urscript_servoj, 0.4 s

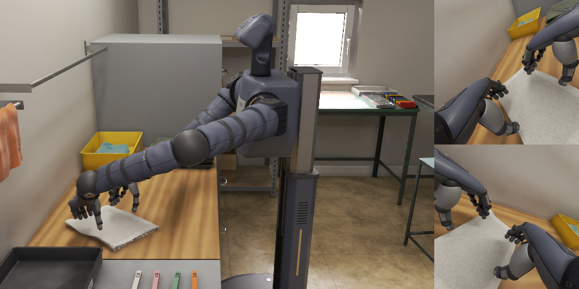R joints 48 -11 -68 79 -3 -104 97, 534 127 60, 16 11 -98, 85 -51 8, 67, tips 15 5 124, 22 88 125, 4 88 125, -12 89 122, -27 87 110. L joints 89 41 -116 66 -32 44 118, 620 213 60, -11 -16 -98, -52 85 -8, 67, tips 15 -5 124, 21 -88 125, 4 -88 125, -12 -88 121, -27 -87 110. Torso joints 682. Base. Camera 402 1442 731, -13 -93 -33, -99 14 1
servoj([0.8392, -0.1968, -1.1912, 1.3732, -0.0456, -1.8104, 1.6973]) # right
rq_move(76) # right
set_thumb([0.015, 0.005, 0.124]) # right
set_index([0.022, 0.088, 0.125]) # right
set_middle([0.004, 0.088, 0.125]) # right
set_ring([-0.012, 0.089, 0.122]) # right
set_little([-0.027, 0.087, 0.110]) # right
servoj([1.5447, 0.7214, -2.0218, 1.1449, -0.5670, 0.7689, 2.0579]) # left
rq_move(76) # left
set_thumb([0.015, -0.005, 0.124]) # left
set_index([0.021, -0.088, 0.125]) # left
set_middle([0.004, -0.088, 0.125]) # left
set_ring([-0.012, -0.088, 0.121]) # left
set_little([-0.027, -0.087, 0.110]) # left
set_torso([0.682])
set_base([0.000, 0.000, 0.0000])

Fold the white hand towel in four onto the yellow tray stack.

rq_move(75) # right
set_thumb([0.015, 0.006, 0.124]) # right
set_index([0.021, 0.087, 0.125]) # right
set_middle([0.004, 0.087, 0.126]) # right
set_little([-0.028, 0.090, 0.109]) # right
servoj([1.5434, 0.7182, -2.0211, 1.1413, -0.5661, 0.7682, 2.0581]) # left
rq_move(75) # left
set_thumb([0.015, -0.006, 0.124]) # left
set_index([0.021, -0.087, 0.125]) # left
set_little([-0.028, -0.090, 0.109]) # left
set_base([0.000, 0.000, -0.0003])
